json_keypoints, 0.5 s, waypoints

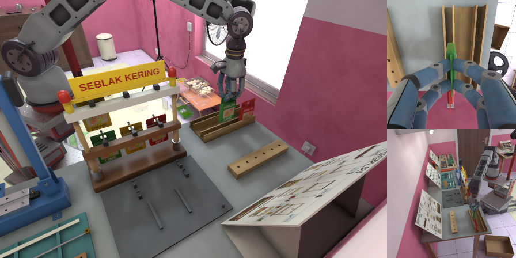R 944 250 166, 0 -1 -100, -84 55 -1, 0, tips 18 -6 146, 18 7 146, -18 7 147, -18 -7 147. Base. Camera 1113 -426 572, -32 70 -64, 90 43 1
{"arm": {"points": [943.3, 250.7, 285.7, 952.0, 244.5, 165.8, 935.2, 255.5, 165.6], "thumb": [18.2, -6.5, 145.9], "index": [18.4, 7.1, 146.1], "middle": [-18.4, 6.6, 146.6], "ring": [-18.4, -6.8, 146.5]}, "base": [0.0, 0.0, 0.000]}

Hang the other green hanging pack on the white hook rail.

{"arm": {"points": [790.7, 174.7, 375.4, 810.7, 160.9, 257.5, 794.3, 172.0, 255.1], "thumb": [18.2, 1.7, 142.3], "index": [18.4, -5.0, 140.6], "middle": [-18.4, -7.5, 139.8], "ring": [-18.4, 7.3, 139.7]}}
